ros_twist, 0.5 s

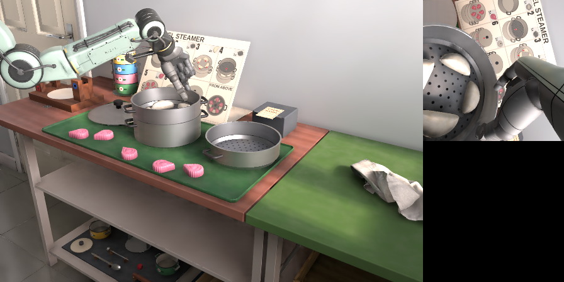R 591 -447 155, 12 -41 -90, 93 36 -3, 54, tips 19 6 149, 19 106 150, 8 52 90, -13 48 80. Camera -498 -1016 558, 83 36 -43, 40 -92 1

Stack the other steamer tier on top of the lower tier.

twist: {linear: {x: -0.005, y: -0.009, z: 0.023}, angular: {x: 0.10, y: 0.04, z: -0.24}}
gripper: {position: 0.054}
thumb: {thumb_x: 0.000, thumb_y: 0.000, thumb_z: 0.000}
index: {index_x: 0.000, index_y: 0.000, index_z: 0.000}
middle: {middle_x: 0.000, middle_y: 0.000, middle_z: 0.000}
ring: {ring_x: 0.000, ring_y: 0.000, ring_z: 0.000}
